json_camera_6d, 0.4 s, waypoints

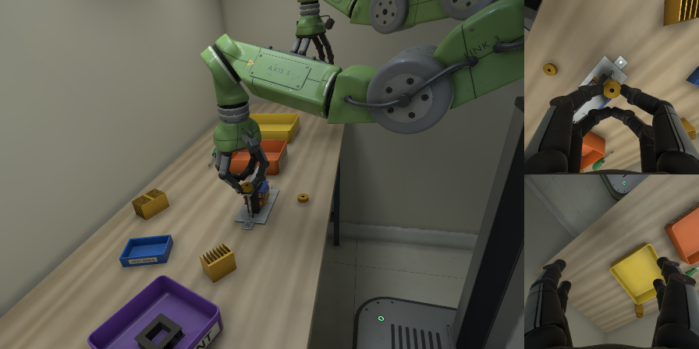R 161 -352 1019, 11 87 48, -77 38 -51, 126, tips 18 -74 147, 18 74 147, -18 74 147, -18 -74 147. L -41 15 689, 8 84 54, -90 29 -32, 18, tips 18 17 146, 18 -17 146, -18 -6 142, -18 6 142. Base. Camera 435, -11 -87 -49
{"right": {"position": [0.161, -0.352, 1.019], "rotation": [0.623, 0.316, -0.715, -0.774, 0.380, -0.506], "gripper": 0.126, "thumb": [0.018, -0.074, 0.147], "index": [0.018, 0.074, 0.147], "middle": [-0.018, 0.074, 0.147], "ring": [-0.018, -0.074, 0.147]}, "left": {"position": [-0.041, 0.015, 0.689], "rotation": [0.424, 0.463, -0.778, -0.902, 0.293, -0.317], "gripper": 0.018, "thumb": [0.018, 0.017, 0.146], "index": [0.018, -0.017, 0.146], "middle": [-0.018, -0.006, 0.142], "ring": [-0.018, 0.006, 0.142]}, "base": [0.000, 0.000, 0.000]}

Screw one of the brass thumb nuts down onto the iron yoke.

{"right": {"position": [0.161, -0.352, 1.018], "rotation": [0.623, 0.316, -0.715, -0.774, 0.380, -0.506], "gripper": 0.126, "thumb": [0.018, -0.074, 0.147], "index": [0.018, 0.074, 0.147], "middle": [-0.018, 0.074, 0.147], "ring": [-0.018, -0.074, 0.147]}, "left": {"position": [-0.024, 0.013, 0.687], "rotation": [-0.462, 0.536, -0.706, -0.876, -0.148, 0.460], "gripper": 0.004, "thumb": [0.018, 0.002, 0.140], "index": [0.018, 0.003, 0.137], "middle": [-0.018, 0.004, 0.137], "ring": [-0.018, -0.003, 0.137]}, "base": [0.000, 0.000, 0.000]}
